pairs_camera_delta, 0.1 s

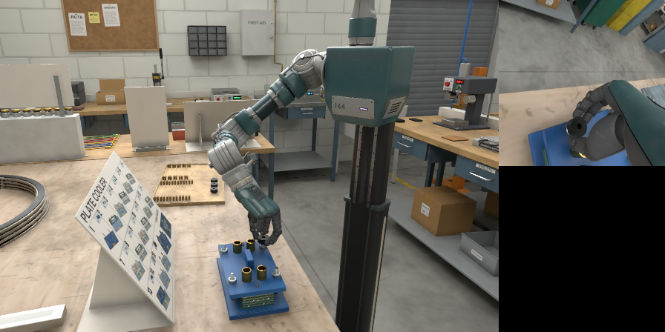R 35 178 889, -2 95 30, 84 18 -51, 22, tips 15 27 125, 24 64 126, 6 65 125, -10 43 57, -22 41 52. Base. Camera 545, 0 -95 -32

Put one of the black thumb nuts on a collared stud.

position x=-2 y=-1 z=+1 rotation rx=+0.1 ry=+22.5 rz=+6.8 grip=-15 thumb thumb_x=+1 thumb_y=+12 thumb_z=-3 index index_x=-1 index_y=-8 index_z=-3 middle middle_x=+0 middle_y=-4 middle_z=-1 ring ring_x=-1 ring_y=+1 ring_z=-1 little little_x=+0 little_y=+1 little_z=-1 | base forward=+0 left=+0 turn_left=+0.0
